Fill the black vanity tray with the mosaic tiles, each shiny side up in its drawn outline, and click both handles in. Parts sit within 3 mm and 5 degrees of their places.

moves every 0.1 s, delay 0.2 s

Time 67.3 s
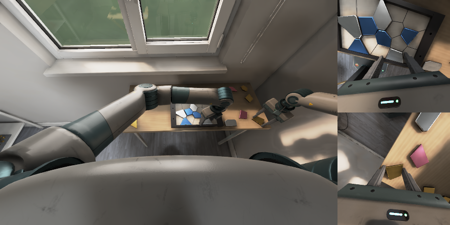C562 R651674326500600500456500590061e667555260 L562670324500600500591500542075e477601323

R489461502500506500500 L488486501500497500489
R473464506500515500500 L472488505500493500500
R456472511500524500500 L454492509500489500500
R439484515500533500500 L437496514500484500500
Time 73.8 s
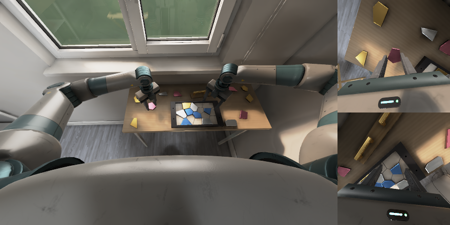C562 R578661349499600500561501421083e648564303 L480662346499600499586501552048e402596324

R585499483500534500500 L576499490500557499500
R584499483500534500500 L576499490500557499500
R577502484500532500500 L575498490501556499500
R568505486500528499500e515490463 L575498490501556499500
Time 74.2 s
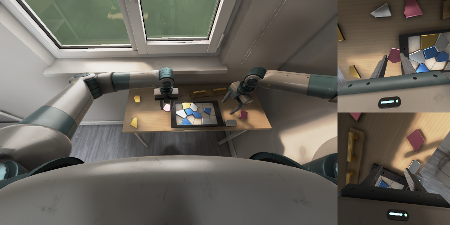C562 R606661344499600500525500403083e660561282 L505663343499600499599501489048e425592333

R548509490500520499500 L575498491500556499500
R530511494500512499500 L575499490500557499500
R514511496 L576499491500556499500
R505510498 L574499490500556499500
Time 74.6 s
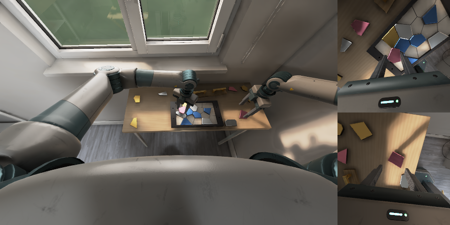C562 R627664340499600500495500400083e664558272 L530663341499600500573501431048e449588337

R501506498 L569500491500551499500
R499503499 L560501492501545499500
L543504494501533498500
R498499499 L526506496501521498500
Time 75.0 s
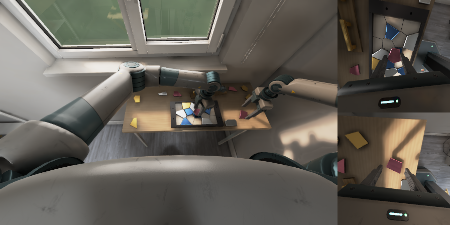C562 R629667339499600500492500400083e663559272 L554663338499600499519500402048e473583333

R498499499 L512506498500510499500
L504505499
L501503499
L500502498
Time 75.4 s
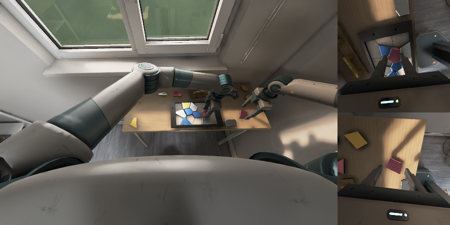C562 R629667339499600500492500400083e663559273 L564665337500600500495500400048e480583331

hold
hold
hold
hold
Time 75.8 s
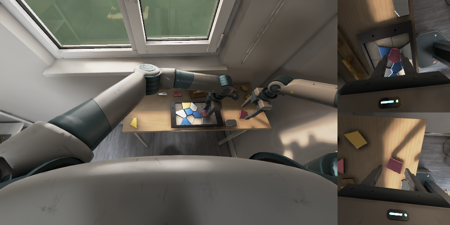C562 R629667339499600500492500400083e663559273 L564666337500600500495500400048e480584331

hold
hold
R498498499 L497498499
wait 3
L499499499
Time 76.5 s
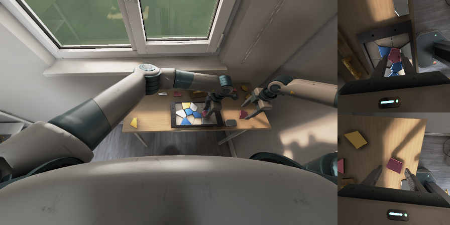C562 R629667339499600500492500400083e663559273 L564666337500600500495500400048e480584331

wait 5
R499504499 L498502499500501500500
R499510499 L497505498
R499515499 L497508498
R500516499 L498508499
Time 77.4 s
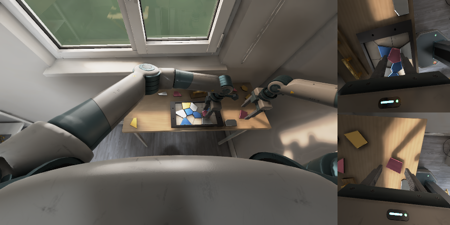C562 R629668339499600500492500400083e663559273 L563666337500600500494500400048e480584331

R500512499 L499507499
R500507499 L499504499
R499503499
R499501499500500500460 L499500499501500499510
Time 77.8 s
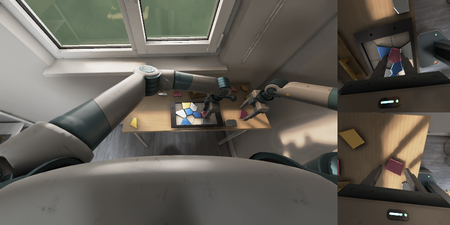C562 R629673339499600500492500400083e662562274 L563669337499600500494500400048e480585330

R499500499500500500460
R499499499500500500460
R499499499500500500490 L499499499500501500500
R499497499500500500490 L499498499
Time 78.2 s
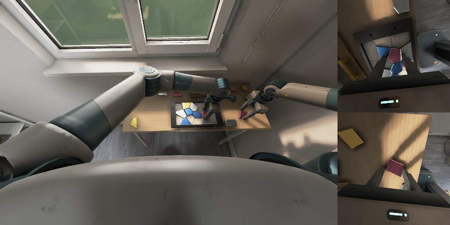C562 R629674339499600500492500400064e662562275 L563670337500600500494500400058e479586330

R499491499500500500490 L499495499
R498482499 L498492499
R495473500 L495488498500501500500
R488468500500499500500 L488486497500503500506
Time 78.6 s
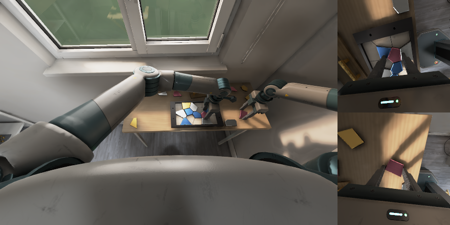C562 R629673339499600500492500400064e663561274 L563669337500600500493500400058e479585331

R472472503500497500500 L473488496500508500500
R453481505500495500500 L455492494500514500500
R434490507500492499500e485507538 L437496492500520500500
R422495509500491499500e479509549 L425498491499524500500
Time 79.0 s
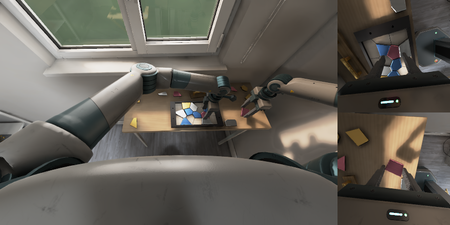C562 R624664340499600500494500400064e662560275 L558665336500600501488501401064e471583334

R415497510500490500500e473513555 L419499489499526500500
R413499509500491501500e467516558 L417499488499526501500
R412498509500491501500e462516560 L417499487500527501500
R413499508500490501500e455515562 L416499487500527501500
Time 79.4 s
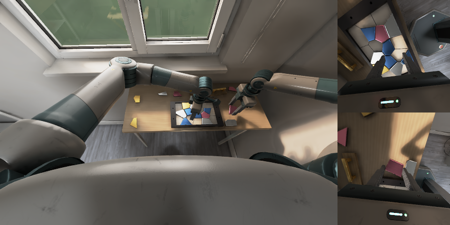C562 R603662342500600500503500400064e657562287 L538665334501600501465501406064e454581338

R413499509500490500500 L416500487499527501500
R412498510500490500500 L415499488499527501500
R411498510500490501500e439517557 L416499488499527501500
R412499509501490501500e435513554 L416499488499527501500
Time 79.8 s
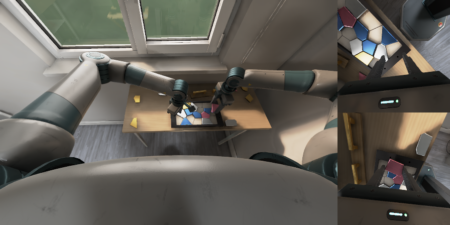C562 R571663346500600500515500401064e639569312 L508665329501600501436501423064e422576339

R413499509501490501500 L416499488499527501500
R415499509501491500500 L416499487499527501500
R420500508500491500500 L417500488500527500500
R430502507500492500500e435509531 L418500488500526500500
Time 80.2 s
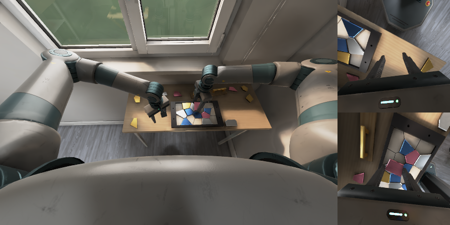C562 R546663349499600500525500403064e624572325 L484665326500600501417501444064e404571334

R449504505 L425501489500524501500
R469506503501497501500 L435501490499521501500e447479463
R486507501 L454503492499515501500e465486473
R495506500 L471504495500510501500e480492483
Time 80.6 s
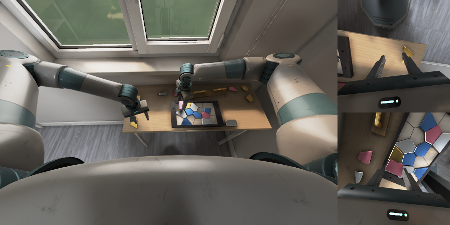C562 R522663352500600499534499406064e603575336 L457665323501600501404501471064e379564321

R500504499 L487505497
L495504499
hold
hold
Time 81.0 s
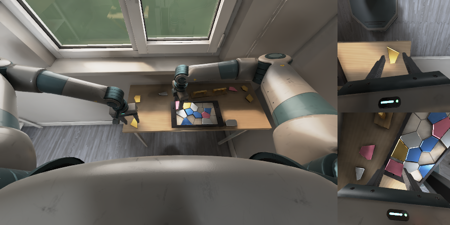C562 R518665353499600500535500406064e599577337 L445666321501600500401501485064e369561313

hold
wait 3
R502500500 L502500499
L503500499
hold
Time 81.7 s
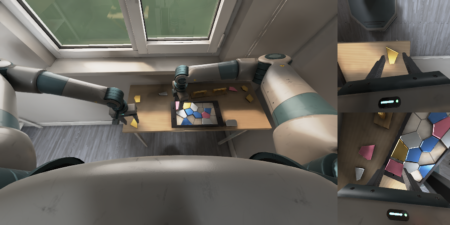C562 R518666353499600500535500406064e600577337 L444667321500600500401500485064e369561313

hold
R501499499
hold
hold
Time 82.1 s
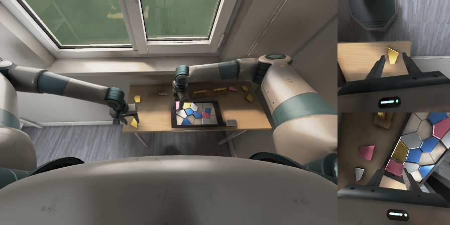C562 R519666353499600500535500406064e600577337 L445667321500600500401500485064e370562314

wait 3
R502502498500499499500 L500504499
R503505498 L500509499500499500500
R503508498 L501514499
R502508498 L501515499
R501507499 L501513499500500500500
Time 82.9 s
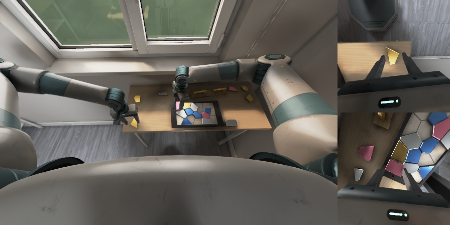C562 R519667353500600500536500407064e600578337 L445670321500600500401500485064e370563314

R500504499 L500508499
L500504499
R500500499501500500510 L500501499500500500460
R500499499501500500509 L500500499500500500460
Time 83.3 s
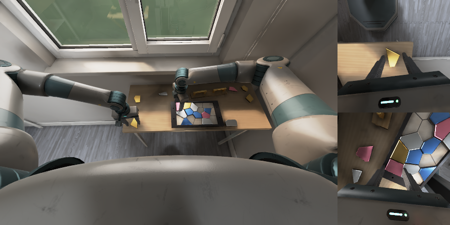C562 R519669352500600500536500407064e599579336 L445674321500600500401500485064e370566314

L501499499500500500460
L501499499500500500490
L501498499500500500490
R501494499 L501491499500500500490
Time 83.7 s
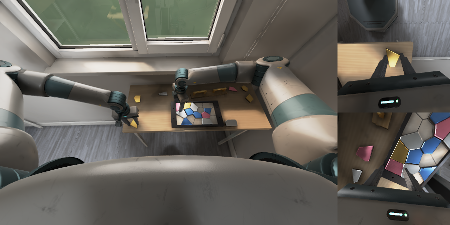C562 R519669352500600500536500407073e599579336 L445674321500600500401500485045e371566314

R502488499 L501483499
R505480500500499500500 L503473500500497500500
R511477500500499500491 L507468499500493500500
R527480503500498500500 L517473501500481500500e511489511
R545487506500497500500 L529481502500469501500e520502518
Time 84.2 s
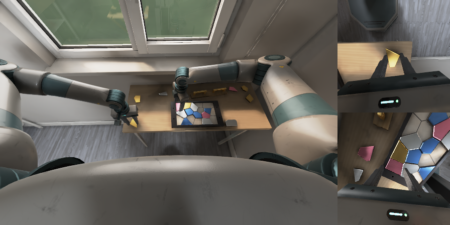C562 R520666352500600501536501407073e600577336 L445670321501600500401501484045e370563313

R564493510500495500500 L541491503500456501500e531515524
R576497511499494500500 L549496504500447500500e537524525
R582499511499494500500 L552498504500443500500
R584499511500494500500e556485464 L553499504501441500500
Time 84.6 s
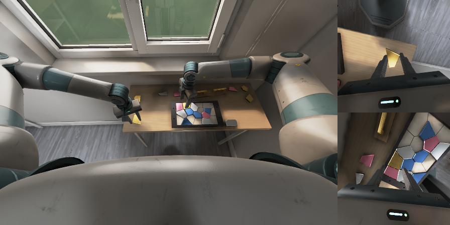C562 R532661355500600501539501408064e611573333 L453663322500600500410500456045e375563318

R584499512500494500500e551486463 L553499504501440500500
R584499512500494499500e547486462 L553499503501440500500
R584499512500494499500e542489462 L553499503501440499500
R584499512500494499500e538488463 L553499504501440499500
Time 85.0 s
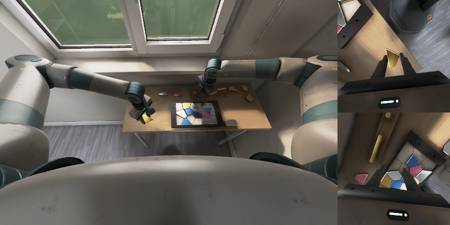C562 R562661359500600500546500411064e634567318 L472662324499600500465500406045e392575328

R584499512500494500500e533489465 L553500504501440499500
R584499512500494500500 L553500504501440500500
R584498512501494500500 L553499504501440500500
R584498512501494499500 L553499504501440500500
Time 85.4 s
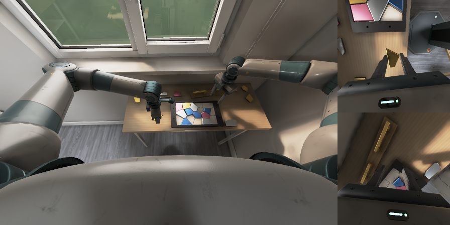C562 R586662363500600500552500414064e644564308 L487662325500600500524500403045e404582331

R583498512501494499500 L552499504501440499500
R583498512500494499500 L551499504501441499500
R583499512500494499500e508497489 L547501504501445499500e547523496
R582499512500494499500 L542503503501452500500
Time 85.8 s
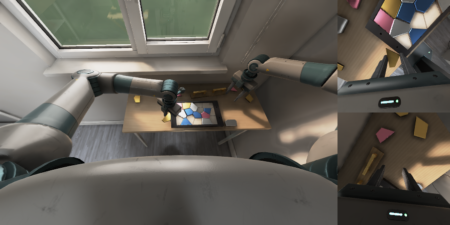C562 R614662368500600500557500418064e651562298 L505662327499600500580500441045e420592332

R576501511501494499500 L530505502500465500500
R566504509501495499500 L518506501500478500500
R547509506501496499500 L508506500501489499500
R529511504 L502506499
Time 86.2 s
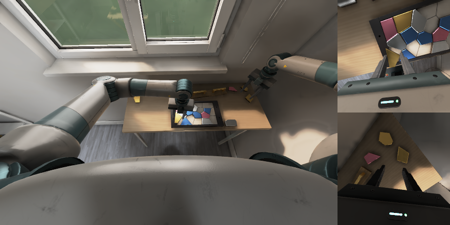C562 R644662373499600500564500423064e653562294 L520664329499600499600501497045e436600330

R513511502
R505509500 L499502499
R501506499
R499503499
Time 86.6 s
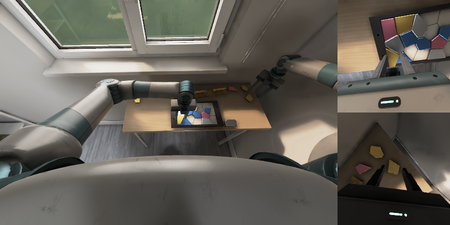C562 R654665374500600500566500424064e653564295 L521666329500600500600500503045e436602330

hold
hold
hold
hold
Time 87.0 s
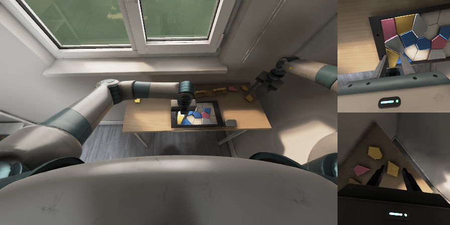C562 R655668374500600500566500424064e652565296 L521666329500600500600500503045e436602330

hold
R498498499 L498499499
R497498499
hold
L498499499
hold
